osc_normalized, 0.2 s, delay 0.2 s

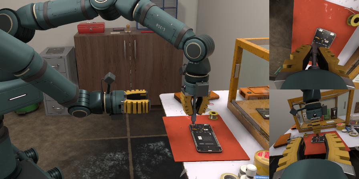R 561 318 123, 70 72 0, 72 -70 -1, 46. L 672 422 87, -1 0 -100, 65 76 0, 9. Camera 1009 -213 447, -63 68 -38, 74 67 -2

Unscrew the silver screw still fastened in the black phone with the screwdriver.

[0.000, 0.000, 0.000, 0.000, 0.000, 0.000, -0.02, -0.003, 0.003, 0.019, 0.003, -0.002, 0.142, 0.94]
